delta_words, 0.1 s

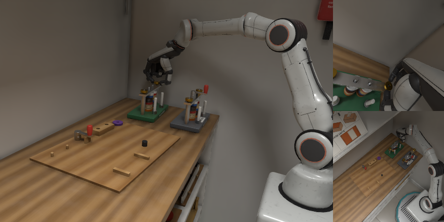R -15 300 1291, 2 100 1, -80 1 60, 18, tips 24 39 155, 24 94 157, 9 62 105, -14 57 93, -31 56 84. Base. Camera 1276, 3 31 95, 100 -9 0

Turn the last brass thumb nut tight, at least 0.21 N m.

R left 1 tipnear 1 ccw 12 close 8t501504500i501494500m500500500r500500500l500500500 B500500500
